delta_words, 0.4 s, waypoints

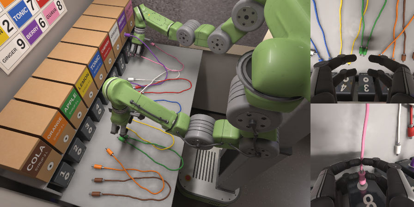R -146 818 911, -19 93 -30, -26 -35 -90, 0, tips 18 -9 130, 18 7 131, -18 13 130, -18 -15 130. L -162 724 382, -10 99 3, -28 0 -96, 24, tips 18 20 131, 18 -20 131, -18 -20 131, -18 20 131. Base. Camera 1721, -3 83 56, 100 4 0

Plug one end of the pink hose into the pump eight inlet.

R left 11 up 1 away 3 tipaway 0 open 1t500512492i500481486m500483489r500520489 L right 1 up 1 close 1t500500500i500500500m500500500r500500499 B500500500
